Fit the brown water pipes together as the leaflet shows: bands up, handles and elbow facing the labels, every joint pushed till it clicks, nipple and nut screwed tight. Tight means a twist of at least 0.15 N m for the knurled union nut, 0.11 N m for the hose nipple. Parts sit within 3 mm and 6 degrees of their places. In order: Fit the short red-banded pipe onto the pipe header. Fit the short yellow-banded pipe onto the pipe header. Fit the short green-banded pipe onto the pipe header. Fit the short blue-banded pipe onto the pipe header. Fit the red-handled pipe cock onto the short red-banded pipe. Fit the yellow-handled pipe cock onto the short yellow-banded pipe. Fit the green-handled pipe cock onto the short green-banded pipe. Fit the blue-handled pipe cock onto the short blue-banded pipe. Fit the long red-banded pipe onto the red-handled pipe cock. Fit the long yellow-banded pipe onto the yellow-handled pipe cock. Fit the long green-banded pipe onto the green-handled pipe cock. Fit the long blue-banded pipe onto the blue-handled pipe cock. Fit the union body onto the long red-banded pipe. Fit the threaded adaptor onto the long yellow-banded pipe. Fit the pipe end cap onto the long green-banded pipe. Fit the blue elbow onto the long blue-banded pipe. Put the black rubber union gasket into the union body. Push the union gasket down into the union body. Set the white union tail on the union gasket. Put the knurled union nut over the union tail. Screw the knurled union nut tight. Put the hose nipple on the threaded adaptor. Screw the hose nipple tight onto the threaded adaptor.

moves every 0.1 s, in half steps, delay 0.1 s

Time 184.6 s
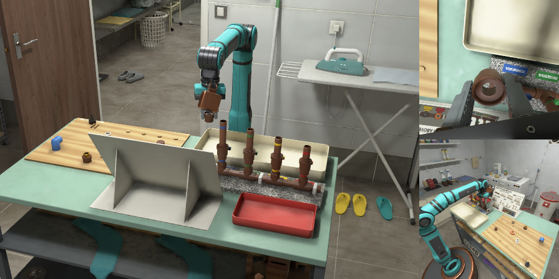C527 R508685656499600500599501510038

R628464431
R628466429
R627468427
R626472425
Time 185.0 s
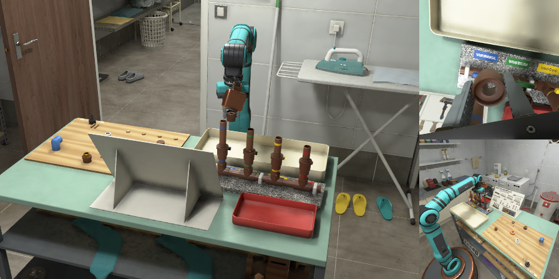C527 R528680645499600500599501510038

R625476423
R626482421
R626486421
R625492419
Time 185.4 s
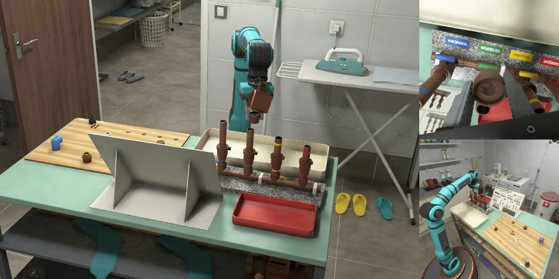C527 R548676632499600500599501510038

R624496417
R621500416
R621502416
R616508419
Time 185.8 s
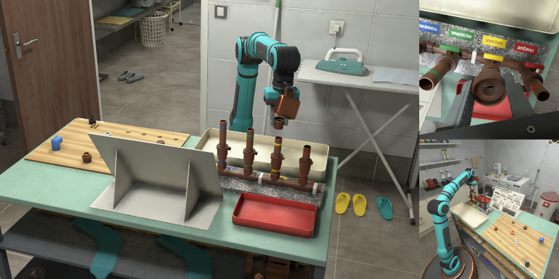C527 R567676619499600500599501510038

R606514427
R581522444
R556526464
R530520484
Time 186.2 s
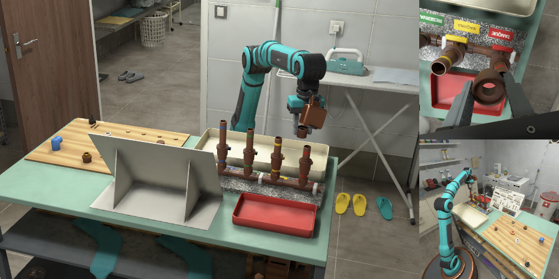C527 R583679607499600501599500510038

R513510495
hold
hold
hold
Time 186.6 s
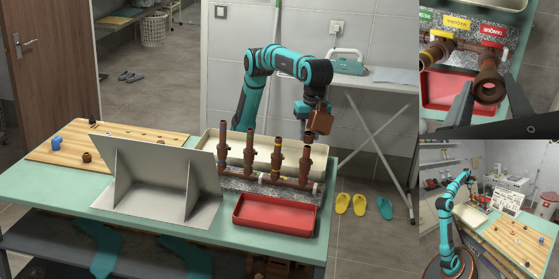C527 R586681605500600500599500510038

hold
hold
R498496505
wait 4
R499508503
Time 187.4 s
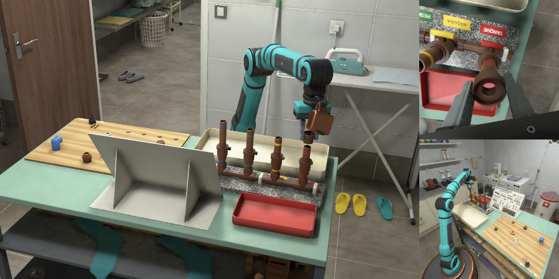C527 R586681606500600500599500510038

R499522503
R499532503
R499534503
R499532503
